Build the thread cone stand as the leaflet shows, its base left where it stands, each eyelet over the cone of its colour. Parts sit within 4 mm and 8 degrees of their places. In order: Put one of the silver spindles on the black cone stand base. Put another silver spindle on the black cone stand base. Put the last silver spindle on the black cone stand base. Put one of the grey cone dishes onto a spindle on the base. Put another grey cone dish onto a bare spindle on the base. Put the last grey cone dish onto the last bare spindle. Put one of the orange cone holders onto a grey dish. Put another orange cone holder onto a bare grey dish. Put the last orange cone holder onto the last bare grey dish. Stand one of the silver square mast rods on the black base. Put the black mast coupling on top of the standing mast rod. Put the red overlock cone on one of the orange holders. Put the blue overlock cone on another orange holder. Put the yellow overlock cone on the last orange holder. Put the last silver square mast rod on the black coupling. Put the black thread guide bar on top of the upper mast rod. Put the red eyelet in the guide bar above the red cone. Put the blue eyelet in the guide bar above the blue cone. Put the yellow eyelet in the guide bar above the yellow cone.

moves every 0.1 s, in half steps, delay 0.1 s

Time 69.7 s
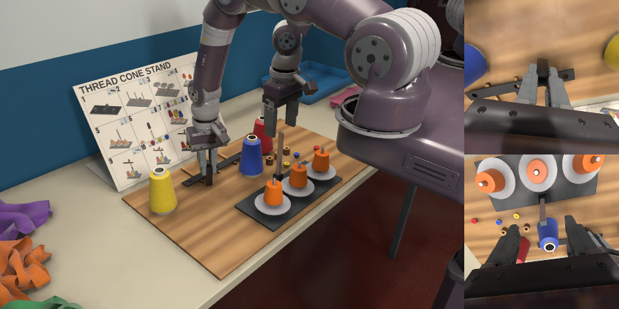C532 R527617475500600500429500430070e565502467 L481647469500600500406500466017e503528446

R486518600 L536428500500490500500
R486526609 L554420500498486499500
R486528609 L565420499498484499500
R485528606 L575420497498482499500
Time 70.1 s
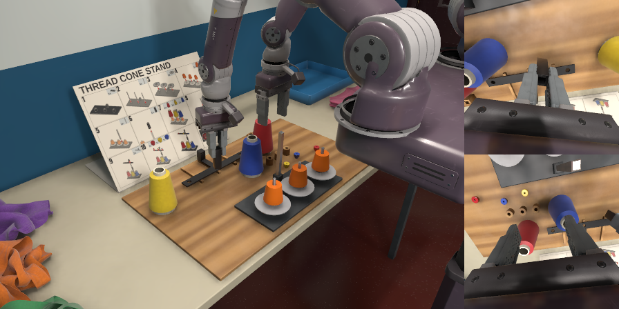C532 R524621494501600499429500430070e563507477 L489633469499600500409500459017e508516446

R487526598 L578426496498482499500
R489520581 L578430496499480497500
R490516560 L578430496499480497500
R495508533 L578430496498480499500
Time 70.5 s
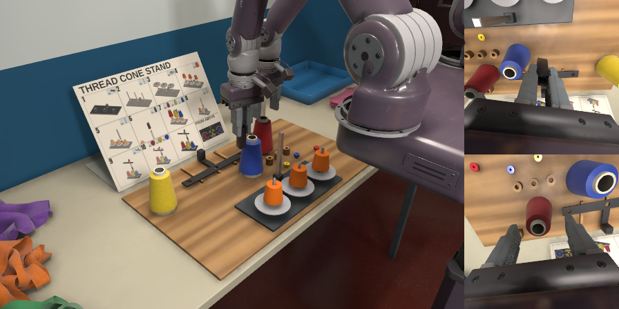C532 R522626514501600499429500430070e562517489 L505618469499600500416500446017e520499444

R500502513 L580428495498480499500
L580436497501480498500
L576450495501480498500
L562474497498484499500
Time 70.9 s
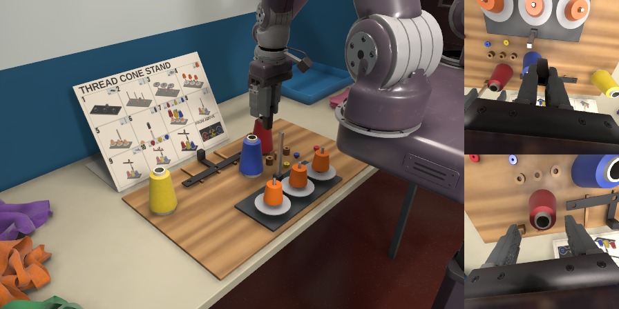C532 R522627517501600500429500430070e562519491 L523603468499600501426500433017e536484438

L538502499498490499500
L518514500
hold
hold
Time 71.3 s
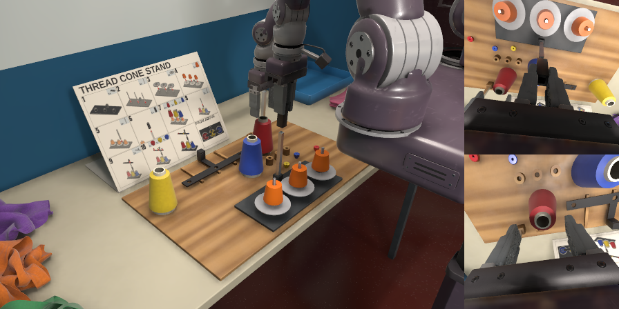C532 R522627517500600500429500430070e562519491 L528604469500600500429500430017e539485439

hold
L504498497
hold
R501500498
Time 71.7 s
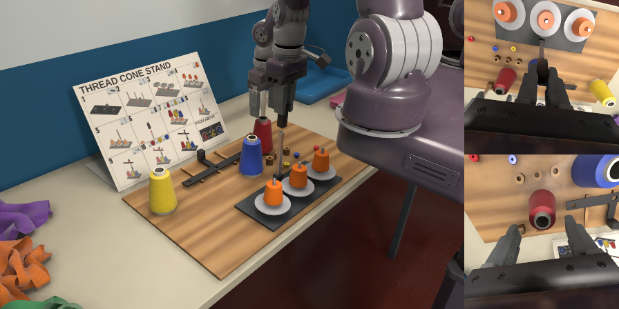C532 R522627517500600500429500430070e562519491 L529604468500600500429500430017e539485439

R501504498 L501502498
R501508498 L501506498
R501510498 L501506498
R501510498 L501506498
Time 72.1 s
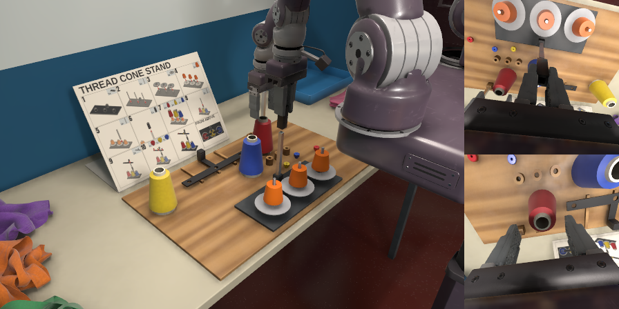C532 R522629517500600500429500430070e561520491 L528605468500600500429500430017e539486439

R501510498 L503506499
R501510498 L503506499
R501510498 L503506499
R501510498 L501506498
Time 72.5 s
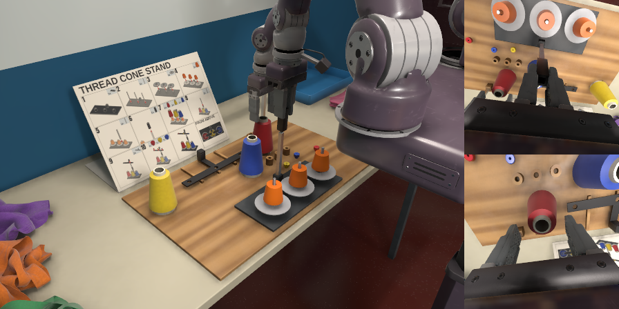C532 R521632517500600500429500430070e561523492 L529607468500600500429500430017e538487441

R501510498 L501506498
R501510498 L501506498
R503510499 L501506498
R503510499 L501508498
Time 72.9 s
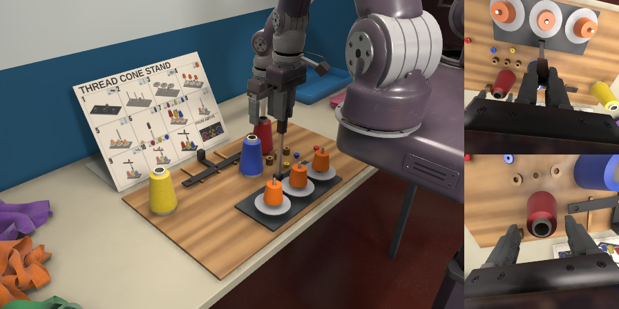C532 R521634517500600500429500430070e560524492 L529608468500600500429500430017e538488441

R501508498 L503508499
R501508498 L503510499
R500510500 L501510498
R500512500 L502512496
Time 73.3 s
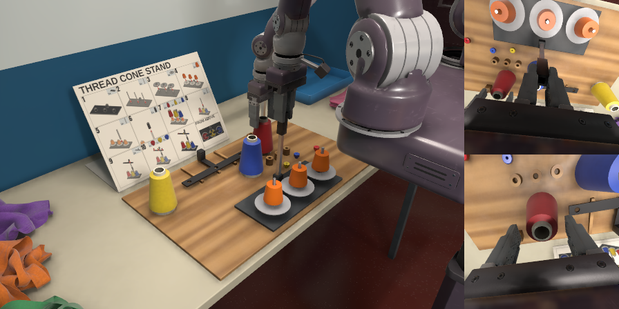C532 R521636517500600500429500430070e560526492 L529609469499600500429500430017e538488442

R500508500 L502516496
R501506498 L502518496
R503506499 L502520496
R503506499 L502522496
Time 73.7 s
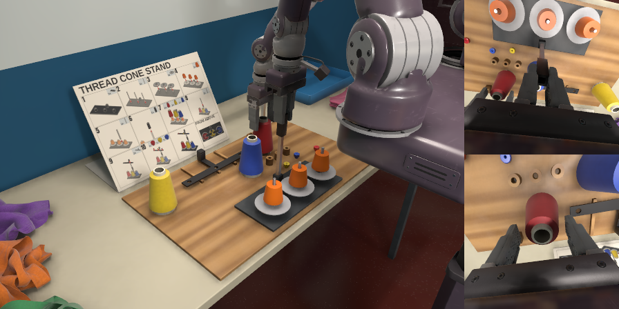C532 R521638517500600500429500430070e560528492 L529610469499600500429500430017e538489443

R500504500 L500524496
L500524496
L502522496
R501498498 L503522495
